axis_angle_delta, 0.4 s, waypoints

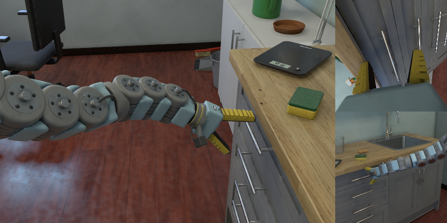R 463 -585 53, 3 -86 -50, 0 50 -86, 91. Base. Camera -261 -378 601, 84 -1 -54, -3 -100 -3

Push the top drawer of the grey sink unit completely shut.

position: -0.1 5.0 0.9; rotation: -0.75 0.66 0.00 0.5; gripper: 9.2
base: 0.0 0.0 0.0
